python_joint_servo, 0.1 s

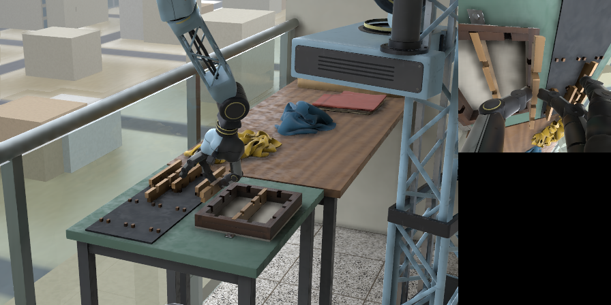R joints -35 80 -31 120 -22 -32 38, 593 -36 105, 33 -18 -93, 92 26 28, 5, tips 0 -15 175, 30 95 176, 0 13 177, -30 96 176. Torso joints 865. Camera -656 1460 856, 59 -74 -32, -78 -63 0
arm.servo_j([-0.603, 1.394, -0.542, 2.092, -0.386, -0.557, 0.666])
arm.gripper.move(0.005)
arm.move_thumb(0.000, -0.015, 0.175)
arm.move_index(0.030, 0.095, 0.176)
arm.move_middle(0.000, 0.013, 0.177)
arm.move_ring(-0.030, 0.096, 0.176)
torso.move(0.865)

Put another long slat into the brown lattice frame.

arm.servo_j([-0.645, 1.459, -0.558, 2.184, -0.305, -0.704, 0.647])
arm.gripper.move(0.000)
arm.move_thumb(0.000, 0.010, 0.161)
arm.move_index(0.030, 0.094, 0.176)
arm.move_middle(0.000, -0.026, 0.154)
arm.move_ring(-0.030, 0.095, 0.176)
torso.move(0.868)
